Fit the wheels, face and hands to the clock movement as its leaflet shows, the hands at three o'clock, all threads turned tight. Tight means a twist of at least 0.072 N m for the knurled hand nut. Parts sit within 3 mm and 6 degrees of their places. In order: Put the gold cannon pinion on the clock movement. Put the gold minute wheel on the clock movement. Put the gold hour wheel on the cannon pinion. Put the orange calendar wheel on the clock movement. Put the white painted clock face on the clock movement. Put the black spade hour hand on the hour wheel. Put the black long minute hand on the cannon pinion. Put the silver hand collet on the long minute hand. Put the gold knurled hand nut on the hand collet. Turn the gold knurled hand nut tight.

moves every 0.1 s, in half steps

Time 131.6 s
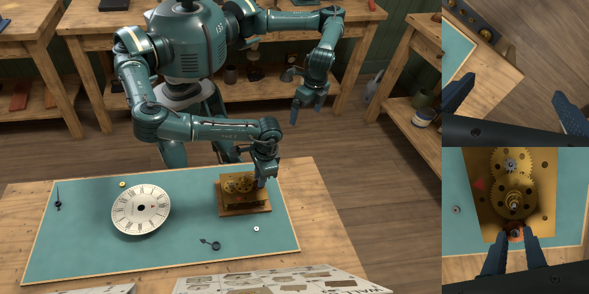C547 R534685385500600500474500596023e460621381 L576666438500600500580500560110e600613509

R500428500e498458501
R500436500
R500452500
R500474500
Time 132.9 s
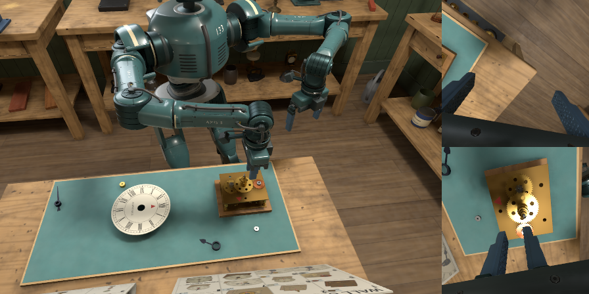C547 R524671380500600500484500599023e449613384 L571666428500600500586500551110e603613496

B505512432
B505512426
B505512423
B505512424
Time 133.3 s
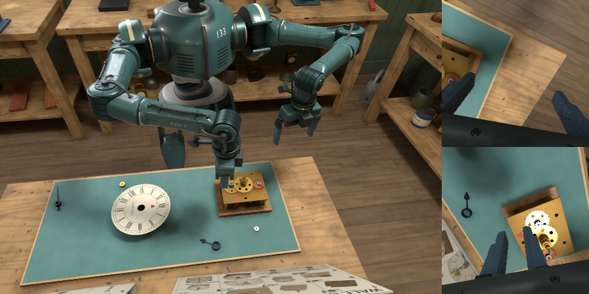C547 R503671372500600500505500600023e431613392 L559666410500600500595500532110e605613469

B505513426
B505512431
B504510438
B503508447
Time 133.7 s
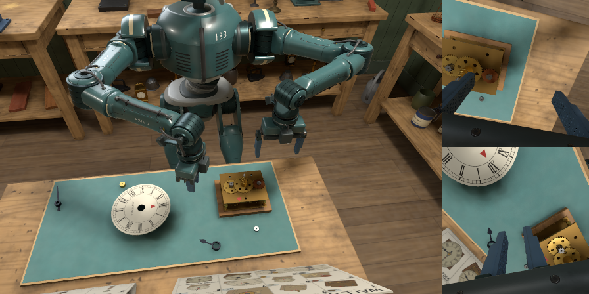C547 R482671369500600500526500597023e415613404 L545666394500600501599500511110e601613442

B502506460
B502505472
B501503485
hold
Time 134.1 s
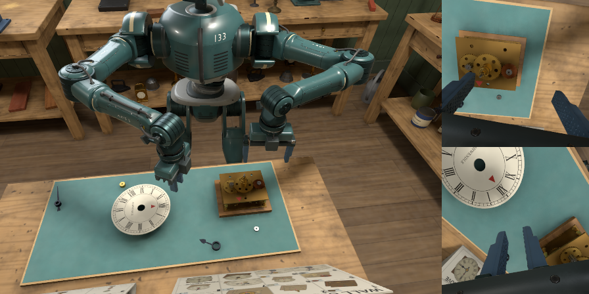C547 R472671369500600500535500594023e409613410 L537666388500600500600500502110e598613431

hold
hold
hold
R496502500500498500540 L497500499500496500500
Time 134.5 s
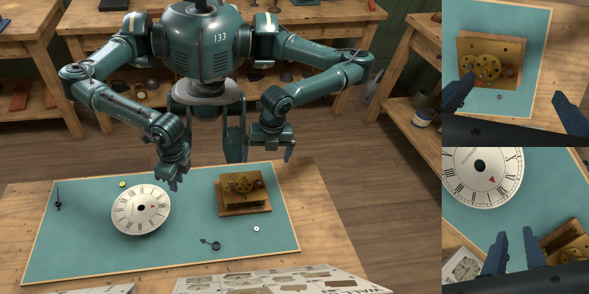C547 R472671369500600500535500594023e409613410 L537666389500600500600500502110e598613432

R473504498500492500540 L488502497500476500500
R446510495500486500540 L475506493500454500500
R420516490500480500540 L462508492500434500500
R407520490502476499540 L455510491500420500500
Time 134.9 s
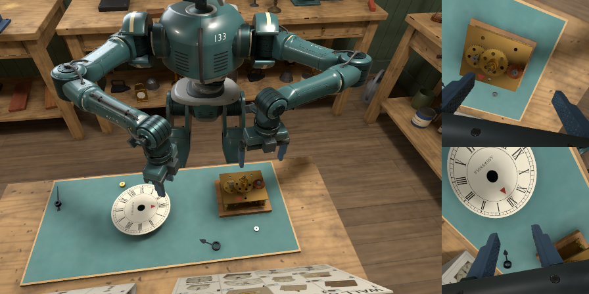C547 R465673369500600499528501596046e401615412 L534667388500600500597500525110e595613428

R398522491502474499540e432508529 L451510488500414500500
R399524493500474500540 L453510487500412500500
R401524492500474500540 L454510489500412500500e463490474
R403526491500474500533 L454510489500412500500
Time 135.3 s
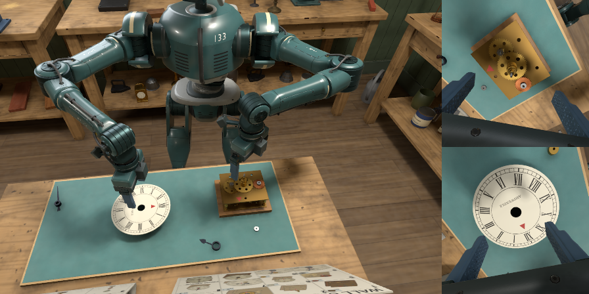C547 R441678367500600500506500600087e387617419 L522669385500600501557499582110e587612422

R405528490500476500500 L453510487498414501500
R414532491500476500500 L454510489499414503500
R434532493501480502500 L454510489501414502500
R455530497501486502500 L452510490500414500500
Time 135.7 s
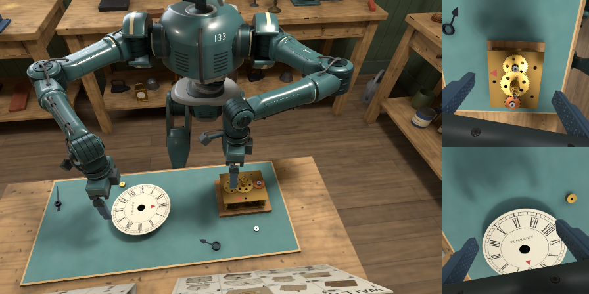C547 R423685365500600500489500599110e379621425 L513671382500600501497499600110e579612417

R478518499 L452512490500412500500
R493506499500498500500 L454512489500412500500
L456512488500414500500
L454512489500414500500
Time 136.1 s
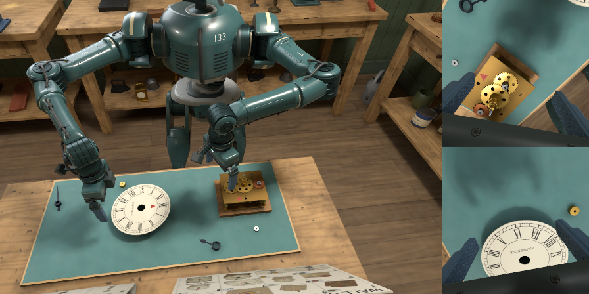C547 R420687365500600500486500599110e378622426 L503674380500600501438499578110e569613413

R500500500 L454512489498412501500e454498485
L454510489498412501500e453492487
L453510487500412500500e454500489
L453512487500414500500e452504490
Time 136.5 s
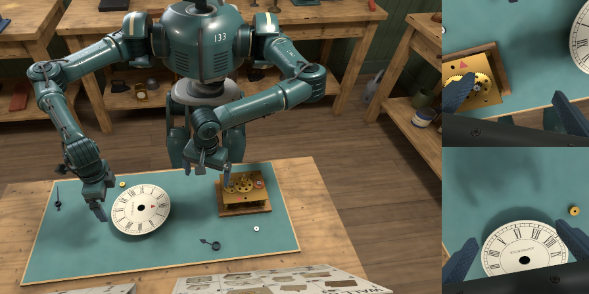C547 R420687365500600500486500599110e378622426 L493676378500600500403500525110e559612411

Re499492498 L454512489500414500500
L454512489500412500500
L454514489500412500500
L454514489500414500500
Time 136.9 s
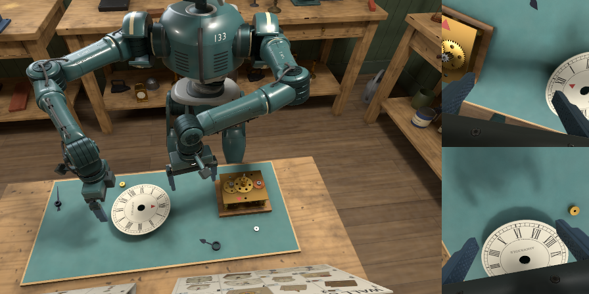C547 R420687365500600500486500599110e378621426 L483679375500600501408500462110e549613409

L454514489498414501500
L454514489498414501500
L454516489500412500500
L456516488500414500500
